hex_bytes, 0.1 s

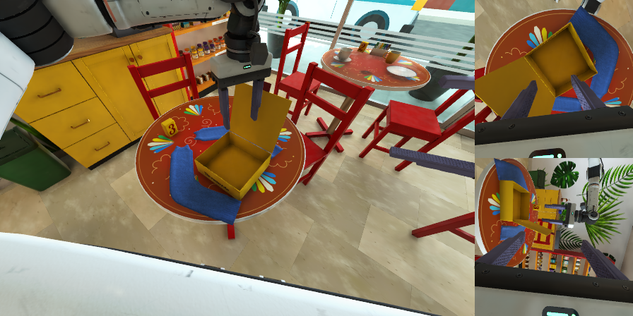R 323 181 221, -85 17 50, -11 -98 14, 128. L 9 290 373, 0 100 0, -90 0 -45, 78. Base. Head 9 52. Camera 1254, 0 78 62, 100 0 0

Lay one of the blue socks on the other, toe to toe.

7BA80A87B6A880C9D300070F85088780E80071278A800800800800800
